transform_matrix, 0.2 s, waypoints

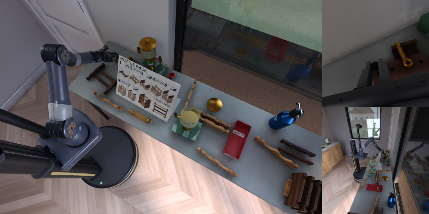R 638 295 881, 78 2 -62, 3 -100 0, 16. Base. Camera 260 -579 1934, 25 29 -92, 68 -73 -4
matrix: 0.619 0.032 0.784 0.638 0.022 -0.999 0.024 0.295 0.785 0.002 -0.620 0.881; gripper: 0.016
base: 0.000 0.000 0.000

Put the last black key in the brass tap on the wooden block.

matrix: 0.619 0.032 0.785 0.639 0.021 -0.999 0.025 0.282 0.785 0.001 -0.619 0.892; gripper: 0.000
